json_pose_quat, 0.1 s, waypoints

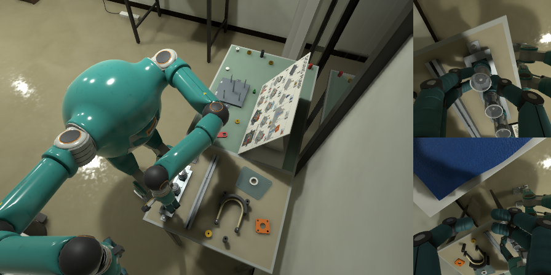R 459 -395 223, 0 0 -100, -96 28 0, 24, tips 0 -21 130, 12 20 131, -12 20 131. L 405 -172 63, 0 -1 -100, -99 14 0, 23, tips 0 20 145, 12 -20 146, -12 -20 146. Base. Camera 675 -294 965, -30 41 -86, 81 58 0
{"right": {"position": [0.459, -0.395, 0.223], "rotation": [0.001, -0.602, 0.798, 0.000], "gripper": 0.024, "thumb": [0.000, -0.021, 0.130], "index": [0.012, 0.020, 0.131], "middle": [-0.012, 0.020, 0.131]}, "left": {"position": [0.405, -0.172, 0.063], "rotation": [0.004, 0.656, -0.755, 0.005], "gripper": 0.023, "thumb": [0.000, 0.020, 0.145], "index": [0.012, -0.020, 0.146], "middle": [-0.012, -0.020, 0.146]}, "base": [0.000, 0.000, 0.000]}

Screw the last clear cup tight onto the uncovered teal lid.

{"right": {"gripper": 0.023, "thumb": [0.000, -0.020, 0.130], "index": [0.012, 0.019, 0.131]}, "left": {"position": [0.406, -0.171, 0.063], "rotation": [0.003, 0.360, -0.933, 0.004], "gripper": 0.009, "thumb": [0.000, 0.006, 0.140], "index": [0.012, -0.010, 0.143], "middle": [-0.012, -0.008, 0.142]}, "base": [0.000, -0.001, -0.001]}
